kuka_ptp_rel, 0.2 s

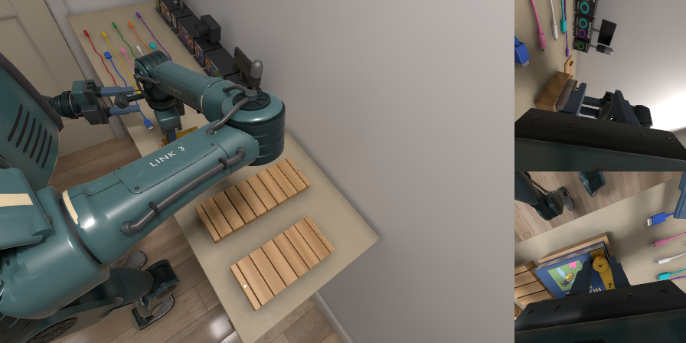R joints 88 2 -108 96 -94 72 -71, 356 63 93, 0 0 -100, 24 97 0, 33. L joints -23 67 -44 130 80 44 -136, 325 188 136, 89 -45 2, 0 5 100, 50. Torso joints 434. Base. Camera 180 -378 665, 43 31 -85, 74 -65 14

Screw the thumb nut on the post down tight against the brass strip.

R: PTP_REL {A1 0.83, A2 -0.29, A3 -0.75, A4 0.15, A5 0.52, A6 -0.80, A7 -22.85}
L: PTP_REL {A1 -0.02, A2 0.06, A3 0.02, A4 0.07, A5 0.05, A6 0.02, A7 -0.03}
